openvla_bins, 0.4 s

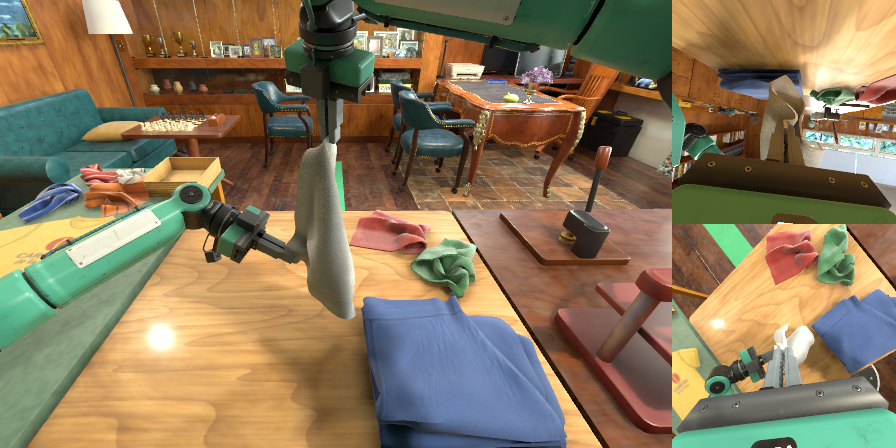R -9 -142 481, 1 64 76, 88 36 -31, 4. L -92 61 606, 89 45 4, 26 -56 78, 3. Base. Head 0 32. Camera 1322, 0 -85 -53

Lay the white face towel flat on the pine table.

126 143 133 118 153 157 4 96 111 112 151 89 144 1 128 128 128 128 128
